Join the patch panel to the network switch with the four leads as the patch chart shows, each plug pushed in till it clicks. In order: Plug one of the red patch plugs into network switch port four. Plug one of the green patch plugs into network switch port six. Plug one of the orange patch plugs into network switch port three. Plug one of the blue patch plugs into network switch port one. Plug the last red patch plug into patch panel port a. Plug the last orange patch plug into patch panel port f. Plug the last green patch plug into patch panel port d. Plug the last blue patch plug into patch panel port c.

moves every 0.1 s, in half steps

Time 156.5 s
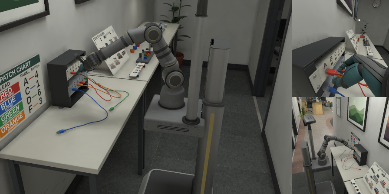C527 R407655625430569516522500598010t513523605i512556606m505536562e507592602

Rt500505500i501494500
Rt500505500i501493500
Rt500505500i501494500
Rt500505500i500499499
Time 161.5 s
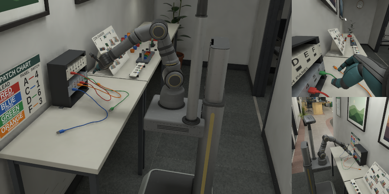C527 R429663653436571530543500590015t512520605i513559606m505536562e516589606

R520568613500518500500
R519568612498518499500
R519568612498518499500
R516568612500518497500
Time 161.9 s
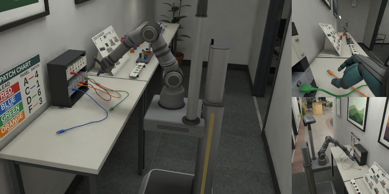C527 R432674672440571536552500585015t512520605i513559606m505536562e506593609

R517572608500518497500
R511574598500518500500
R506578573500516500500
R498572547500514500500
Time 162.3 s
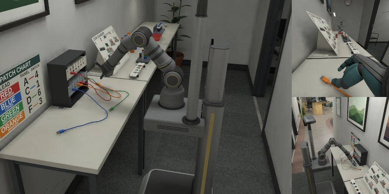C527 R434687688445572542561500579015t512520605i513559606m505536562e495601615

R495552522
hold
hold
hold
hold
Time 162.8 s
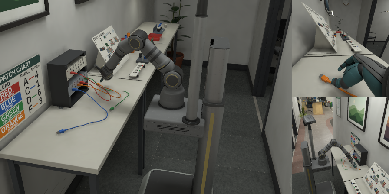C527 R434692689446572544563500578015t512520605i513559606m505536562e490605616

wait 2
R483512515500498500500
R466524527500494500500
R454538535
R457540532499494502500
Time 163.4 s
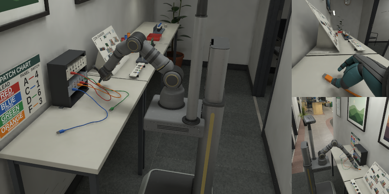C527 R430695693445572542561500579015t512520605i513559606m505536562e487609619

R467540525
R478536518
R487524510500498500500
hold
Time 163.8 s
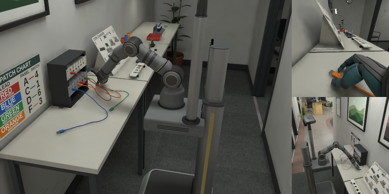C527 R425702696444572541560500580015t513520605i513559606m505536562e483616621

hold
hold
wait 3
Rt500506500i500494500
hold
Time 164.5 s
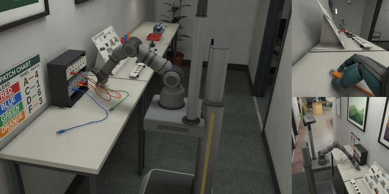C527 R425702696444572541559500580012t513522605i513557606m505536562e483616622

R500502500i500494500
Rt499505500i500493500
Rt499505500i500493500
Rt499505500i500492500
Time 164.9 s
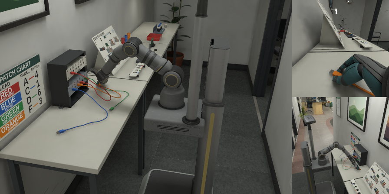C527 R425701696444572541560500580004t513527605i513552607m505536562e483616621

Rt500503499i501494498
Rt501509497i502488496m500500498
Rt501515494i503483493m500500497
Rt501518493i503482492
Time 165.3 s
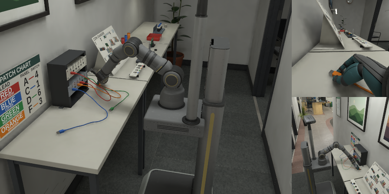C527 R425702696444572541559500580002t513528604i513549606m505537560e483616621

Ri503482492m500500497
hold
Rt501517494m500500497
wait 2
Ri503482493m500500498
hold
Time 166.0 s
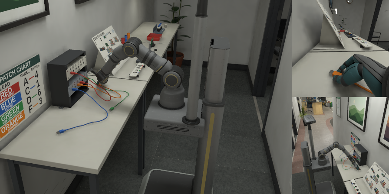C527 R425702696444572541560500580002t513528604i513549606m505537556e483616621

hold
Rm500500498
hold
hold
R516490490t502520492i504479491m500501499
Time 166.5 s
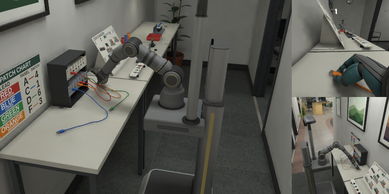C527 R425702696444572541559500580002t513528604i513549606m506537554e483616621

R533474478500498500500t502521492i504478490e518464474
R552448467500494500500t502518493i504481492m500501499
R563428463500488500500t501516494i503483493
R580420466500486500500t502518493i504481492
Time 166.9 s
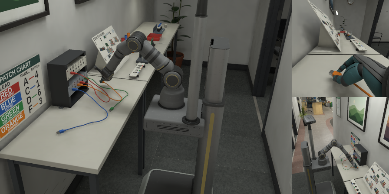C527 R433693691442572539556500583003t513528604i513549606m506538553e488608617

R593420469500484500500t502520492i504479491
R597420467500482500500t502521492i504478490
R585416463500480500500
R548408452500478500500
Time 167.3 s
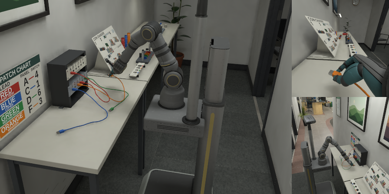C527 R448679685438572533547500588002t513529604i514549606m506538553e507593612

R509402441498480499500
R474398436498480499500
R454398433498482499500
R445400434500482500500
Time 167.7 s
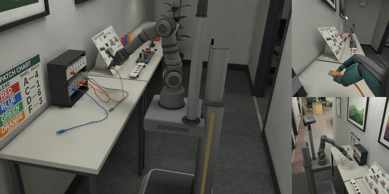C527 R445662674435572525537500593002t512529604i515549606m506538553e524586610

R441402436500482500500t503515495i501483494
R430420447500480500500t503510497i500489496
R415442463500480500500
R405476488500480500500t502511497i502487496
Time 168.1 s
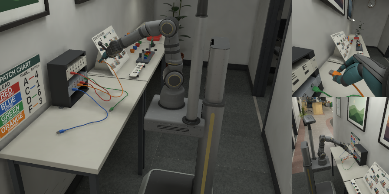C527 R433649665433572518526500597003t514528604i513550606m506538552e528586608

R402504504500482500500t502513496i503485495
R416528515500486500500t502516495i503483494
R435536518500490500500t502518493i503482492
R462530513t502520492i503480491
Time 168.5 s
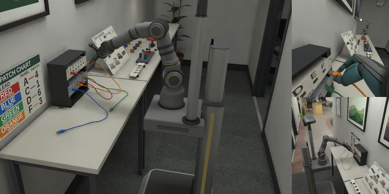C527 R419653666432572513518500598003t514528605i513549606m506538552e516589609

R484516508502496501500t503522491i504478490
Rt502515495i503484494
Rt501510497i502489496
hold
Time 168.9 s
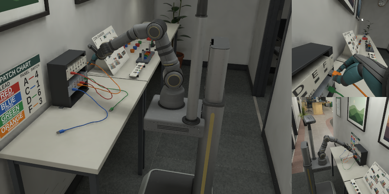C527 R418655667432572512517500599003t514528605i514550606m506538552e513590609

hold
hold
R492500504
R484500508
R478500508
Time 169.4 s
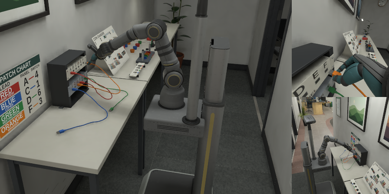C527 R417655667432572512517500599003t514528605i513550606m506538552e512590609

R479500507
R482500506
R485500506
R489500504
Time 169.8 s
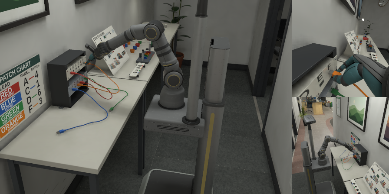C527 R414655668432572512517500599003t513528605i513550606m506538552e510591609

hold
Rt503513496i502487495
Rt504515495i502485494
Rt504517494i503483493
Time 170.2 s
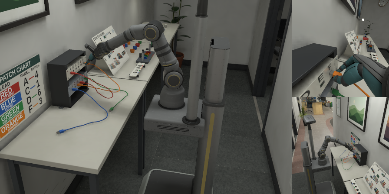C527 R413655668432572512517500599003t512528604i513549606m506538552e509591609

Rt504519493i503481492
Rt505521492i504479491
Ri501478490
Ri499477490
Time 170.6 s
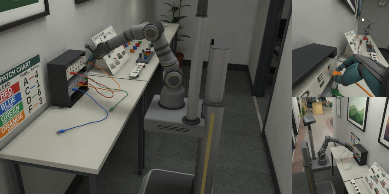C527 R413655668432572512517500598002t513529604i515549606m506538552e509591609

Ri503478491
hold
hold
R494500501t506525489i505476488
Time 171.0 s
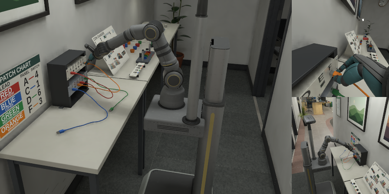C527 R413655668432572512517500599002t513528604i513549606m506538552e509591609

R490498500t507531484i507470483
R486500499t507532484
R484500498i507469483
R484504498i507469482
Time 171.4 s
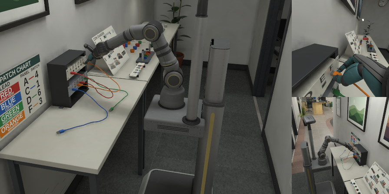C527 R412654668432572512518500598002t513529604i513549606m506538552e508592610

R482502496
R480504497
R478504498
R477504500
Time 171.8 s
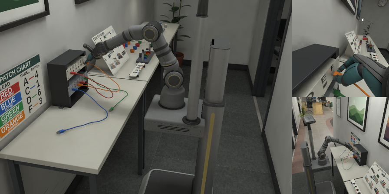C527 R412654668432572513518499598002t512529604i513549606m506538552e507592610

R476504499
Rt505531484i507468481
R478504498
hold
